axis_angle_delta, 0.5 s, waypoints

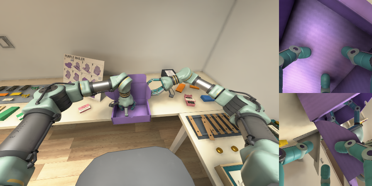R 572 -134 136, 4 91 -42, -49 39 78, 46, tips 0 -32 146, 25 12 145, -28 16 146. L 515 21 16, 1 0 -100, 53 85 1, 58, tips 0 39 146, 31 -17 145, -32 -18 145. Base. Head -7 40. Camera 108 -13 515, 76 -9 -65, -12 -99 0

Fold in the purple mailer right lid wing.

right position: -0.4 4.7 0.0; rotation: 0.15 0.25 0.96 0.6; gripper: 5.1; thumb: 0.0 0.0 0.0; index: 0.6 0.8 0.3; middle: 0.0 0.0 0.0
left position: -0.1 0.1 -1.0; rotation: 0.09 0.95 -0.30 0.7; gripper: 6.4; thumb: 0.0 0.2 0.1; index: 0.2 -0.2 0.2; middle: -0.3 -0.2 0.1
base: 0.0 0.0 0.0
head: -0.5 -0.1
